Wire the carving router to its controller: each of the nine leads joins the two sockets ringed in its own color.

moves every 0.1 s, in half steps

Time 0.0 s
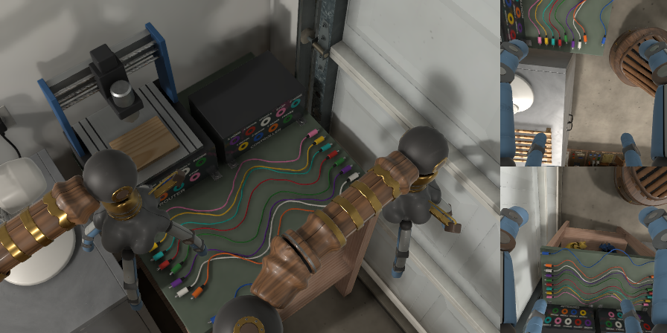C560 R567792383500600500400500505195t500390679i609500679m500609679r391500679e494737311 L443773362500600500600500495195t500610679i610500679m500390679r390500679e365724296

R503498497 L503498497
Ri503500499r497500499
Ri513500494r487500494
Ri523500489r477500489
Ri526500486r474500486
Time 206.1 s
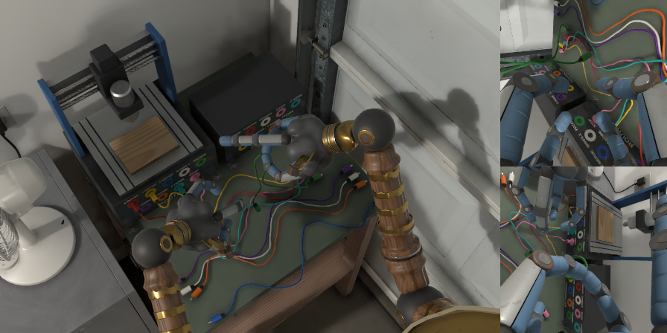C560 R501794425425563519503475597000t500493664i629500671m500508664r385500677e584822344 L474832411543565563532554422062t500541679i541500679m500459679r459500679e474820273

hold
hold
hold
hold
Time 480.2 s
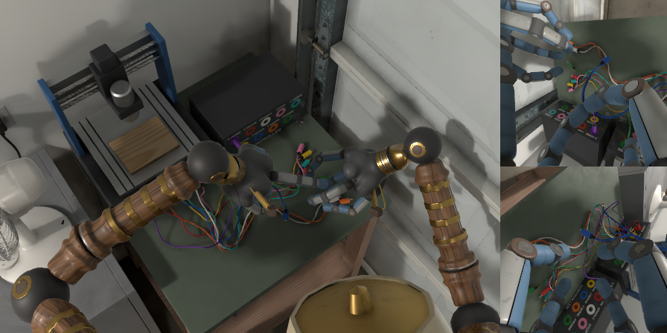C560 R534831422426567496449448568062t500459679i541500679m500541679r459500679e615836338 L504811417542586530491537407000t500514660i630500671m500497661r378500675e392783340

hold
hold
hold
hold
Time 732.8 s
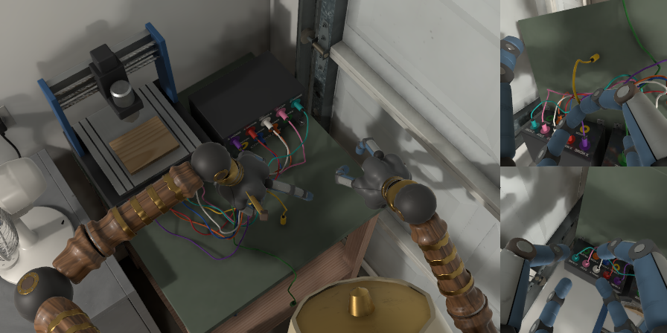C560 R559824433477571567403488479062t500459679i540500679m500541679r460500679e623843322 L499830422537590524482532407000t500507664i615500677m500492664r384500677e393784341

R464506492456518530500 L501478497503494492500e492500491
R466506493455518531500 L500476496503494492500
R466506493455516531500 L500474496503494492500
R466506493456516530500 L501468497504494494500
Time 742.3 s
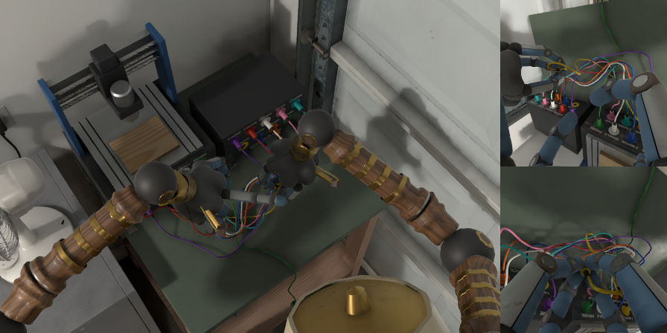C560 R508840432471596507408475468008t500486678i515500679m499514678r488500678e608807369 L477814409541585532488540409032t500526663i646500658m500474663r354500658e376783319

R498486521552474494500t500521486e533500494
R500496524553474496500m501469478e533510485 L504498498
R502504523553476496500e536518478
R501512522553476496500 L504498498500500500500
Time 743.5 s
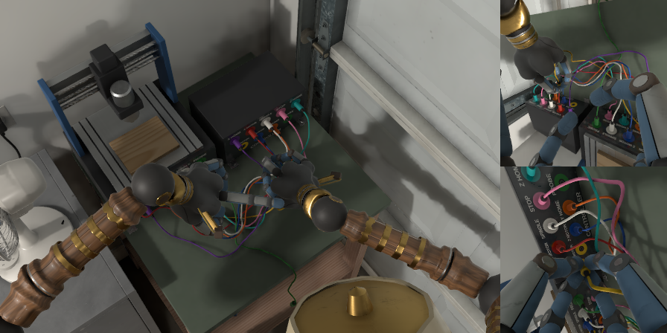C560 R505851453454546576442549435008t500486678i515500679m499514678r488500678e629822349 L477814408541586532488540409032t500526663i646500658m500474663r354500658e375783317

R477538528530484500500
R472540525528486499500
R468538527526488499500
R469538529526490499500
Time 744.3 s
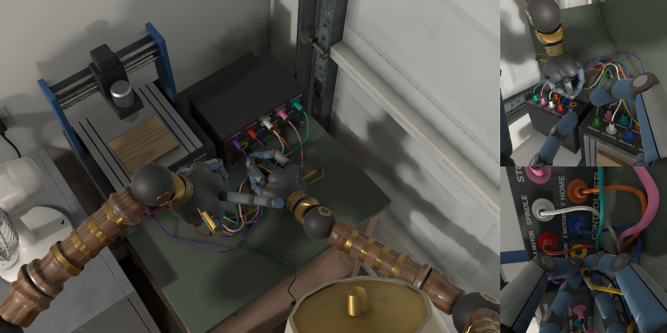C560 R494862462444524579453569445008t500486678i515500679m499514678r488500678e616833343 L477814408541586532488540409032t500526663i646500658m500474663r354500658e375782317

R502500499499500503500t500515491i476500485m501477486r521500486
R502500499
hold
R501500502t500517489i473501482m501474483r524500483
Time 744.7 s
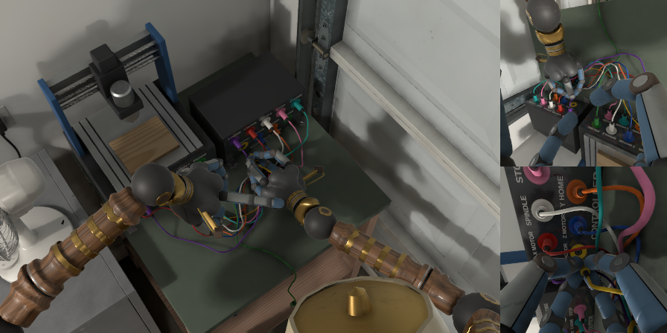C560 R494862462443524579453568445008t500486678i515499679m499514678r488500678e616833343 L477814408541586532488540409032t500526663i646500658m500474663r354500658e375782317

R494500511500502500500t500520488i470501480m501471481r527500481
R487500519t500522486i468500477m501469478r530500478
R482502523500502500500t500516490i475500484m501476485r523500485
R483500525t500515491i476500485m501477486r521500486
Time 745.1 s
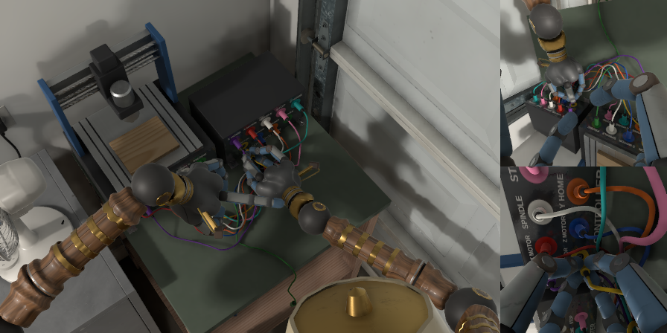C560 R491863466444525579452568445008t500486678i515500679m499514678r488500678e612832345 L477814408541586532488540409032t500526663i646500658m500474663r354500658e375782317

R486500522t500517490i473500483m501474484r524500484
R489498520t500520488i470500480m501471481r527500481
R490498513t500521486i468500477m501469478r529500478
Rt500521486
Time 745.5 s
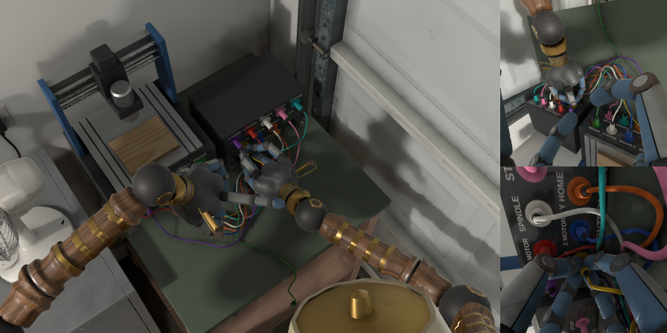C560 R490863469444524579451568445008t500487678i515500679m499514678r488500678e609832347 L477814408541586532488540409032t500526663i646500658m500474663r354500658e375782317

hold
Ri468500478
hold
R494498511
R493498514
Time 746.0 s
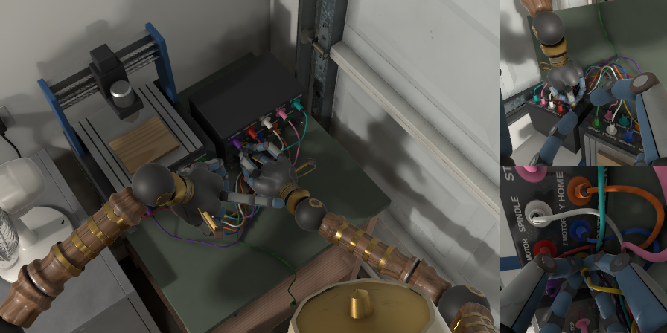C560 R489863469444524579451568445007t500487678i515500679m498514678r488500678e609832347 L477814408541586532488540409032t500526663i646500658m500474663r354500658e375783317

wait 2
R492500512
hold
R489500516
R487502519
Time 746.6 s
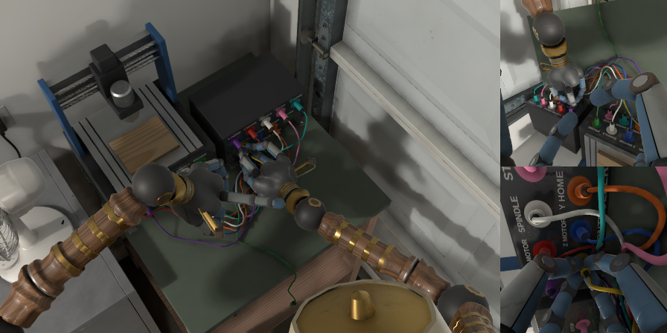C560 R489863470444524579451568445007t500487678i515500679m498514678r488500678e608832347 L477814408541586532488540409032t500526663i646500658m500474663r354500658e375783317

R484502524496502495500
R484500524493500494500
R486502528497494497500
R485506531503490501500
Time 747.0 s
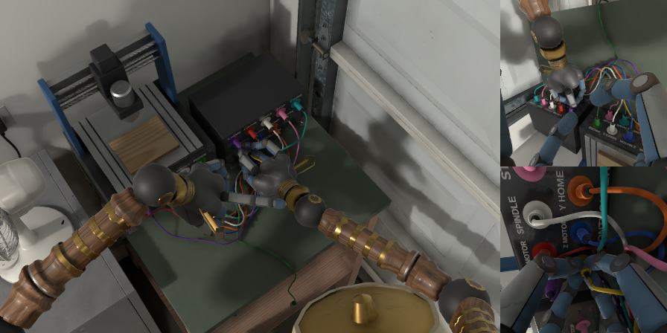C560 R489863470442525578453568444007t500488677i515501678m498514678r488501677e608829350 L478814408541586532488540409032t500526663i646500658m500474663r354500658e375783318

R484506529509498505500
R481508526509508505500
R480506524500514500500
R478504525493514494500
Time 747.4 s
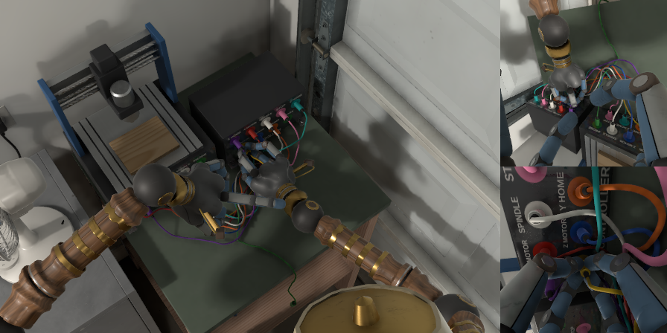C560 R488863470447521582449569449007t500487678i515500678m499513677r488500677e603835344 L477813408541586532488540409032t500526663i646500658m500474663r354500658e375783318

R481502526493504494500
R483504527497492497500
R484504529
R483504527499496498500
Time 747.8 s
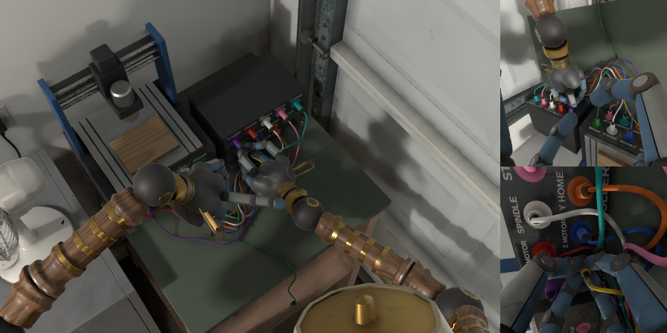C560 R489863470445523580451568446007t500487678i515500678m499514677r488501677e605833347 L478814408541586532488540409032t500526663i646500658m500474663r354500658e375783318

hold
hold
R492502512
R502500499
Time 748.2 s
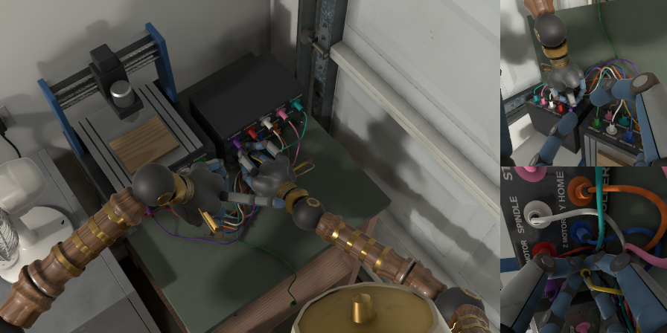C560 R489863470445523580451569446007t500487678i515500678m498514677r488500677e605833347 L477814408541586532488540409032t500526663i646500658m500474663r354500658e375783318

R501500497
R499500498
hold
hold
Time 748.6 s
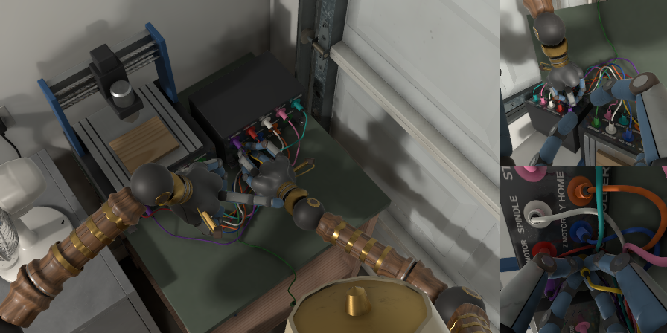C560 R489863470445523580451569446008t500486678i515500679m498513678r488500677e607833346 L476814408541586532488540409032t500526663i646500658m500474663r354500658e375783317

R488500512
R483500521
R488502518
R495502513t500520487m502470479r528500480
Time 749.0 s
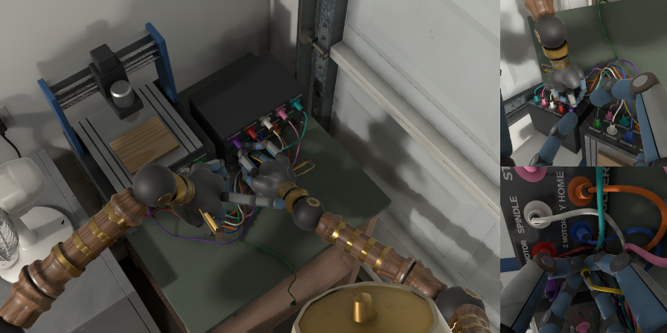C560 R489863470445523580451569446007t500487678i515500678m498514678r488500677e606832347 L477814408541586532488540409032t500526663i646500658m500474663r354500658e375783317

R498502510t500514491i476500485m502478486r520500486
R497502508t500502497i492500495m502494496r505500496
R497500503t500494501i504500500m502505501r493500501
R500500500t500493502i506500501m502507502r492500502
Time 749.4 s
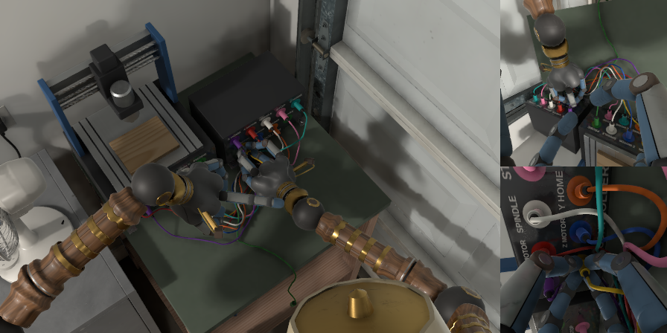C560 R489863470445523580451569446012t500484678i517499678m498515677r485500677e606833347 L477814408541586532488540409032t500526663i646500658m500474663r354500658e375783317

R502498499t500493502i506501501m502508502r491500502
R503496497i506502501m502508502r492499502
R515486480t500495501i506503501m503507502r492499503
R531476460i507503502m503507502r492498503
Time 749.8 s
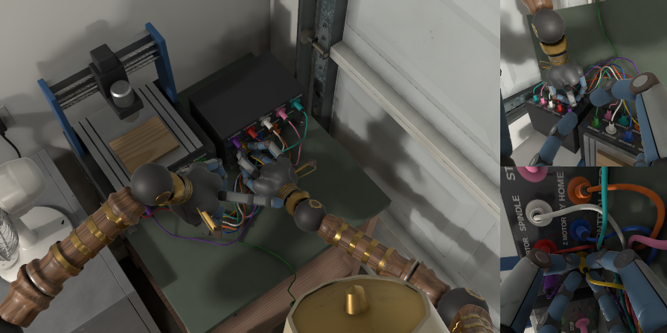C560 R490862467445524580451569446023t500479679i520499678m500522679r479501679e608833345 L476814408541586532488540409032t500526663i646500658m500474663r354500658e375783317

R538466448498500501500t500496501m503505502r494498503
R541460445495502502500t500499500i502501500m500500499r499499500
R542458442488506503500t500506498i492500497m499491496r509500496
R545460439480510504500t500509496i488499494m499488494r513500493
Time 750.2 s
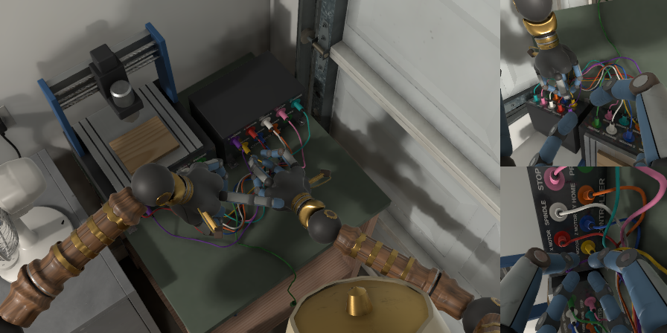C560 R499854455447528580448564444020t500480678i520501677m501519677r480500678e621833340 L477814408541586532488540409032t500526663i646500658m500474663r354500658e375783317

R549468433468516507500t500501498i497499497m499497497r504500497
R552478425461522511500t500486501i514499502m499514502r486500502e531506471
R555486421455526513500t500479502i525500504m500525504r475500504
R556492419451528513500t500482502i521500503m500521503r478500503
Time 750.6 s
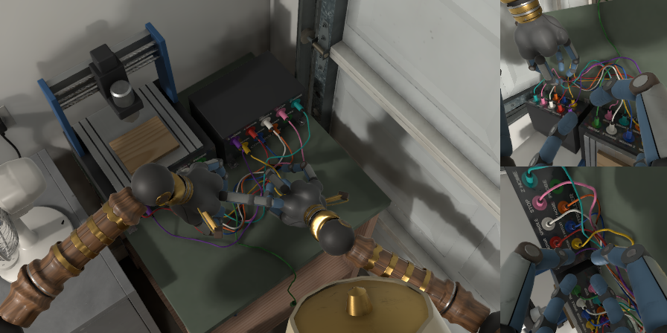C560 R511850439457547577433541438047t500466678i533500678m500533678r468500678e629834333 L477814408541586532488540409032t500526663i646500658m500474663r354500658e375783317

R557494420449530514500t500490501
R552496425453528512500m500505501
R534498452470516507500
R514498483487506501500
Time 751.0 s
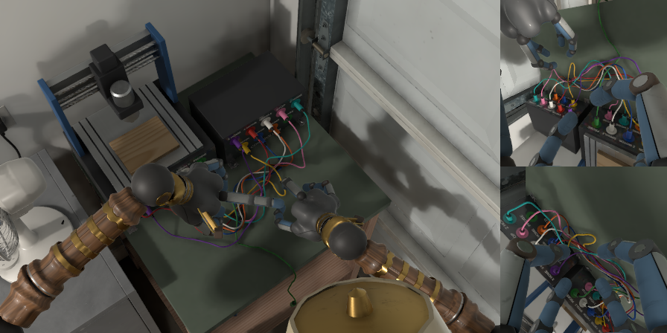C560 R520850426465564569421519441061t500460679i541500679m500540679r459500679e630838327 L477814408541586532488540409032t500526663i646500658m500474663r354500658e375783317

hold
hold
R526500465479512507500
R551500432459524511500
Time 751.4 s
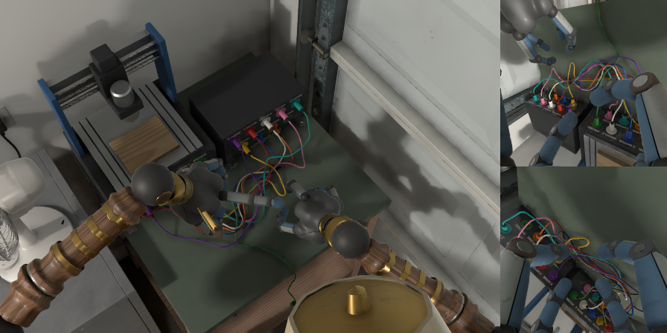C560 R523851421467570563417510445062t500460679i541500679m500541679r459500679e629839326 L477814408541586532488540409032t500526663i646500658m500474663r354500658e375782317

R559504421451530513500
R559512421449530514500
R559520421449530514500
R559524421447530514500
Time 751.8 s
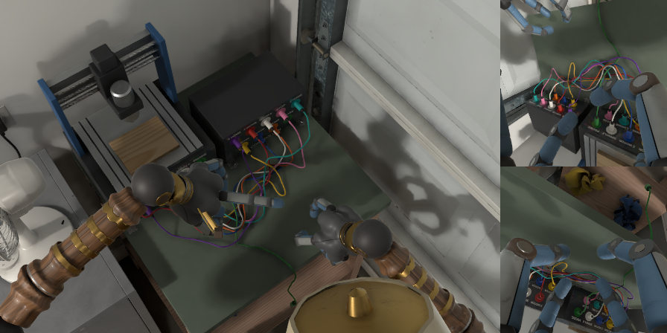C560 R536855404470586542407484466062t500459679i541500679m500541679r459500679e627844316 L477814408541586532488540409032t500526663i646500658m500474663r354500658e375783317

R560526423447530514500
R560528423448528512500e493516459
R558530424449528514500e530498474
R555532427449530514500e560484478
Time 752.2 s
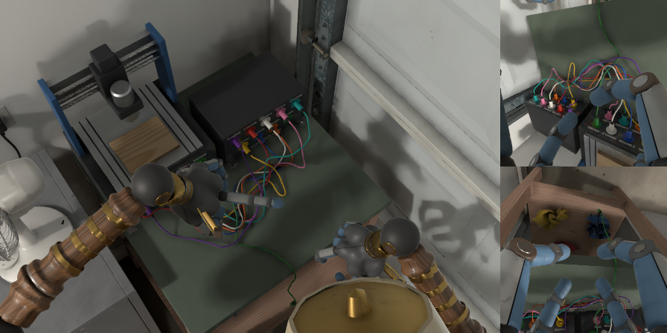C560 R548861387465592516406465496062t500459679i541500679m500541679r459500679e627848305 L477814408541586532488540409032t500526663i646500658m500474663r354500658e375783317

R549540437454532516500e561482469
R537546449460534518500e551486456
R517558464466538522500e541490449
R497568479473540523500e538490448
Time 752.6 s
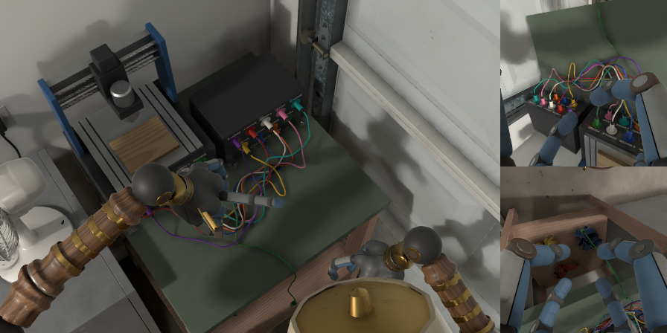C560 R553872377454589502416455532062t500459679i541500679m500541679r459500679e638845295 L477814408541586532488540409032t500526663i646500658m500474663r354500658e375782317

R484578494480544524500e540486452
R477582502484546524500e545482458
R473584503487548525500e544478465
R473584503489550525500e539480470
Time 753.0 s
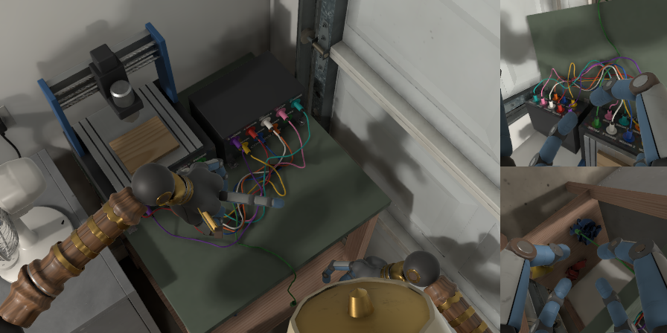C560 R547890378441580511442448563062t500459679i541500679m500541679r459500679e647841285 L477814408541586532488540409032t500526663i646500658m500474663r354500658e375783317

R471584504489550525500e532482477
R471584504490550526500e521488484
R469584505490550526500e510494489
R473578503491546524500e499500492
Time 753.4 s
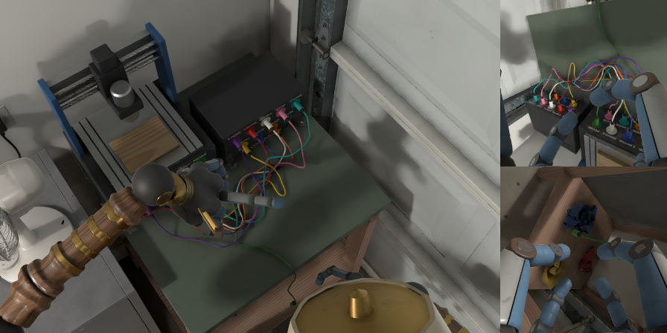C560 R540908380434570528479447582062t500459679i541500679m500541679r459500679e652839282 L477814408541586532488540409032t500526663i646500658m500474663r354500658e375783317

R483548501495528513500e494502496
hold
R499500498501502502500
hold
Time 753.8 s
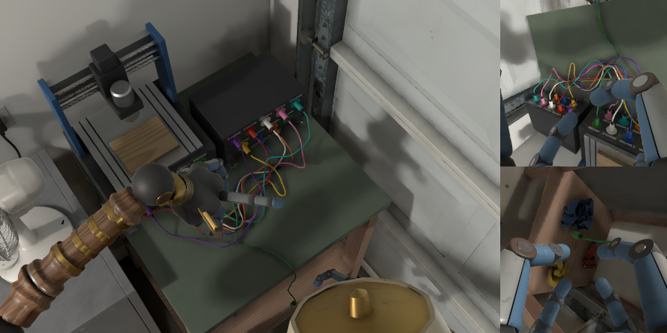C560 R538912380433567532488448584062t500459679i541500679m500541679r459500679e651839281 L477814408541586532488540409032t500526663i646500658m500474663r354500658e375782317

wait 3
R501500497
hold
hold
R500500500
hold
hold
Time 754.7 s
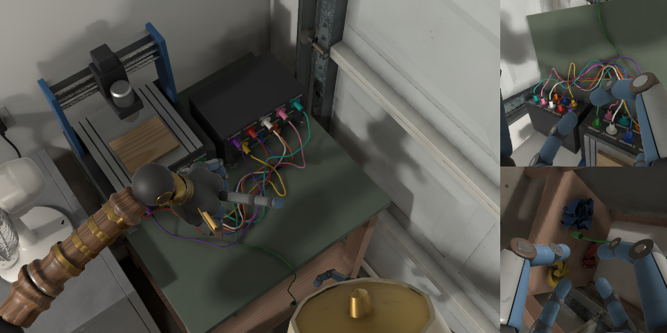C560 R538912380433567532488448584062t500459679i541500679m500541679r459500679e651839281 L477814408541586532488540409032t500526663i646500658m500474663r354500658e375782317

R487514499498500495500e491506519
R474530501497500488500e481510537
R468536501496500486500e476512545
R470534500496500486500e473512543
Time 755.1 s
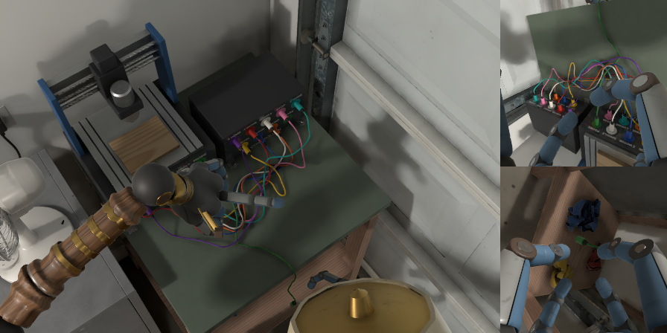C560 R534918381438572531485450585062t500459679i541500679m500541679r459500679e648840287 L477814408541586532488540409032t500526663i646500658m500474663r354500658e375782317

R469534498496498486500e464518531
R470534500496498486500
R470534502495500485500
R471532500496500486500
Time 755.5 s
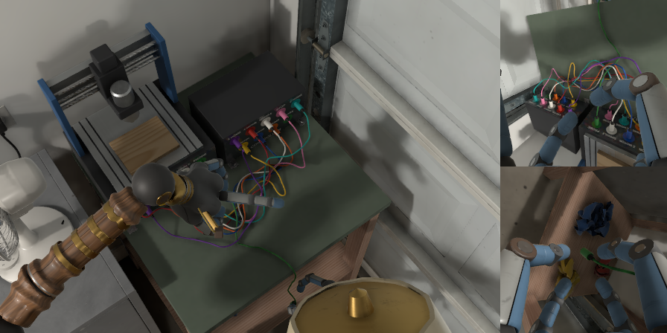C560 R527926381445579527479455587062t500459679i541500679m500541679r459500679e639845292 L477814408541586532488540409032t500526663i646500658m500474663r354500658e375782317

R482518499499500492500
R495504498
hold
hold
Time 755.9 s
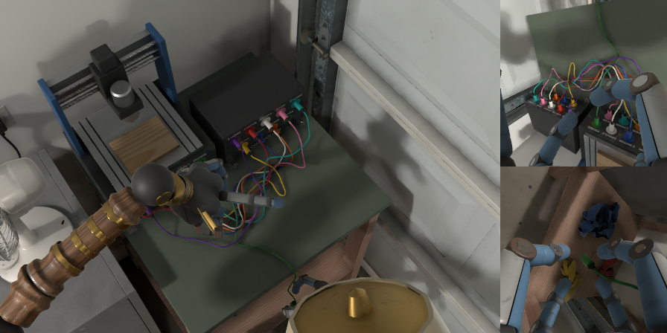C560 R525929381448581527477457587062t500459679i541500679m500541679r459500679e635847293 L477814408541586532488540409032t500526663i646500658m500474663r354500658e375782317

hold
hold
R496504502504494500500
R491508504510488502500t500503500i498500500m500497500r503500500
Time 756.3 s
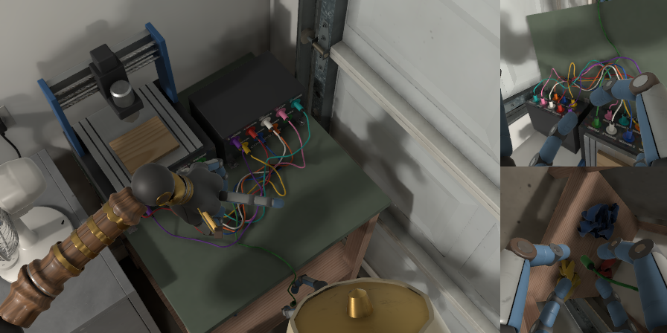C560 R524930381447581527474455585061t500460679i541500679m500541679r459500679e635847294 L477814408541586532488540409032t500526663i646500658m500474663r354500658e375782317

R489512505511484504500t500508500i492500500m500491500r509500500
R488510507511484504500t500512500i488500500m500487500r512500500
R488510507511484504500t500512500i488500500m500487500r513500500
R488508503511486504500t500512500i488500500m500487500r513500500
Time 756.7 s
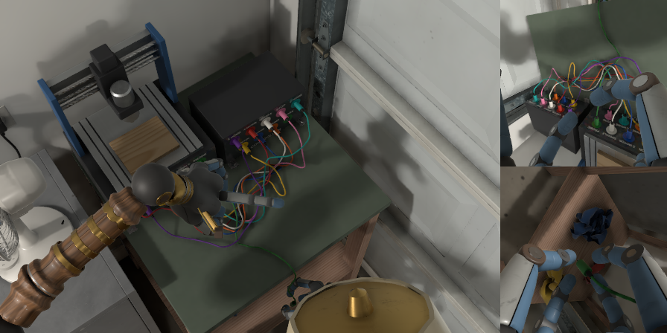C560 R521932383442577526466448578035t500473679i529500679m500527680r472500679e637845299 L477814408541586532488540409032t500526663i646500658m500474663r354500658e375782317

R496504502507492501500t500512500i488500500m500487500r513500500
R500500500t500506499i489500499m500493499r506500499
Rt500505500i494500500m500494499r506500499
Rt500503499i496500498m500495498r505500498
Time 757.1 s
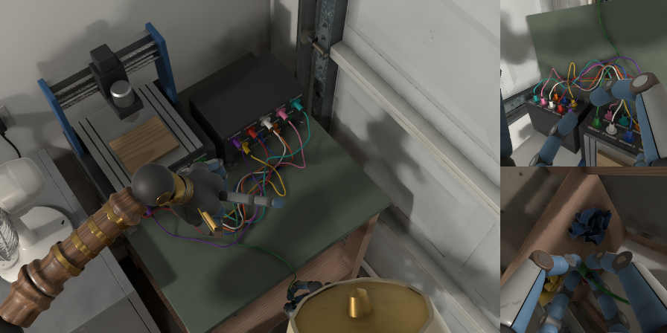C560 R520933383441576527464446576015t500483679i518500679m500517679r482500679e637845301 L477814408541586532488540409032t500526663i646500658m500474663r354500658e375782317

Rt500509496i489500493m500486493r514500493
Rt500501500i495500500m500499500r504500500
Rt500504498i496500498m500495497r505500498
Rt500512493i484501491m500483490r516500490
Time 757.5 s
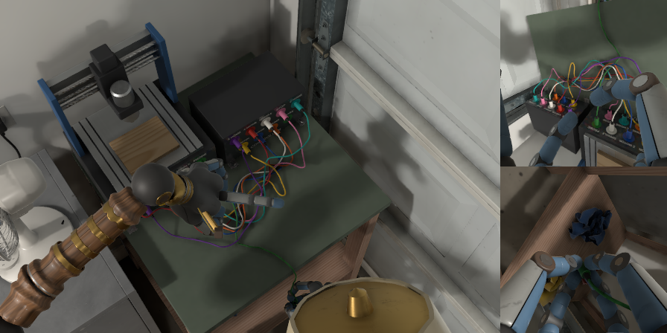C560 R520933383441576527464446576011t500484678i515500678m500515678r485500678e637845301 L477814408541586532488540409032t500526663i646500658m500474663r354500658e375782317

Rt500520487i474501481m500472481r527500480
Rt500520487i473501481m500472480r528500480
Rm500473481
hold
Ri475501483
hold
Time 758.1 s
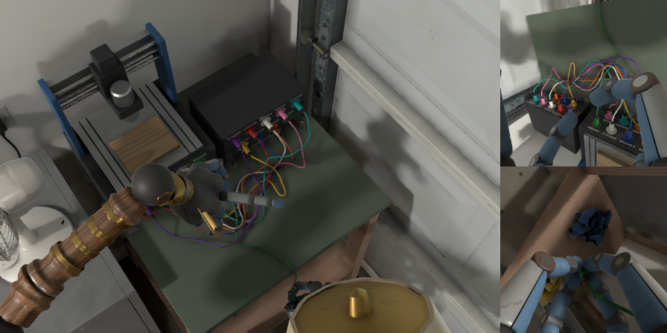C560 R520933383441576527464446576008t500486677i514500677m500513677r486500677e637845301 L477814408541586532488540409032t500526663i646500658m500474663r354500658e375782317

R503492497
R513462490501510493500
R524430485502520486500
R528414483505524482500e508504453
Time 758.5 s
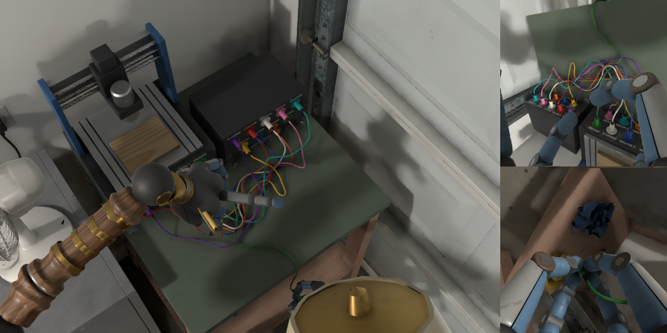C560 R524923381449580533468447579008t500486677i514500677m500513677r486500677e638845294 L477814408541586532488540409032t500526663i646500658m500474663r354500658e375783317

R528412483505526482500e522490490
R527412488505526482500e521488508
R526410491505526482500e504498505
R524406496505526482500e495500519
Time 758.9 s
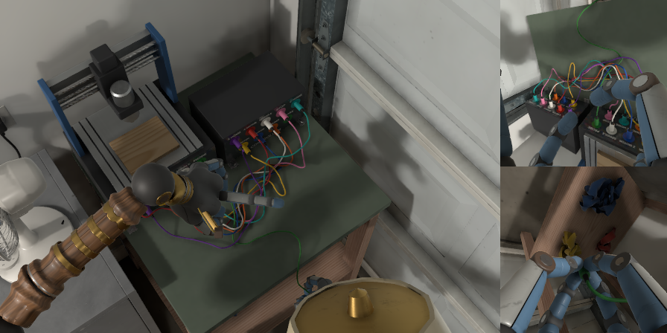C560 R531904379467584544477448582008t500486677i514500677m500513677r486500677e642843292 L477814408541586532488540409032t500526663i646500658m500474663r354500658e375783317

R522402499505526482500e482506523
R521400504505526481500e459518516
R521402508505524481500e441526511
R518406512506516480500e434528514
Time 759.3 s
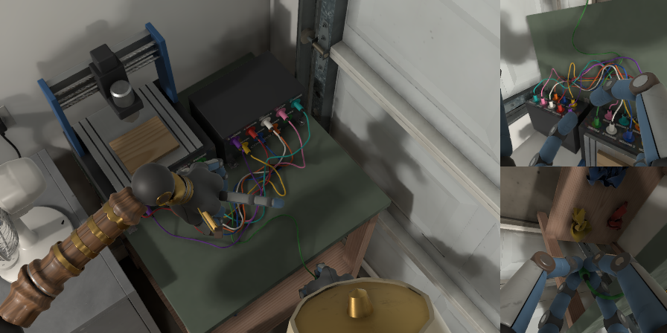C560 R536882381487585551484448584008t500486677i514500677m500513677r486500677e636846296 L477814408541586532488540409032t500526663i646500658m500474663r354500658e375782317

R518410516506508478500e434524518
R517422523507494475500e447516528
R515432528508478473500e466504537
R515442535508466473500e491492548
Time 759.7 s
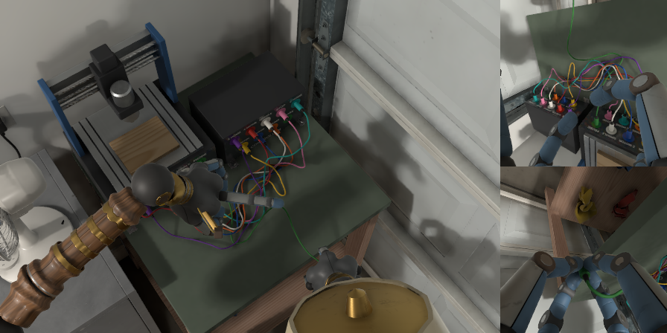C560 R540866387497584554466448579008t500486677i514500677m500513677r486500677e626849302 L477814408541586532488540409032t500526663i646500658m500474663r354500658e375782317

R512448538507458471500
R513452540507452471500
R511452541507450471500
R512454543507450471500
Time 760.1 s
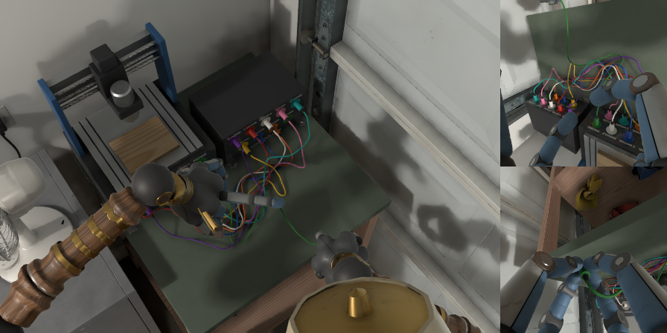C560 R542856396496583556430458557008t500486677i514500677m500513677r486500677e631842316 L477814408541586532488540409032t500526663i646500658m500474663r354500658e375782317

R512456543507450471500
R511458545509450470500m500474482r528499480
R507464551511452471500
R501474561517454473500
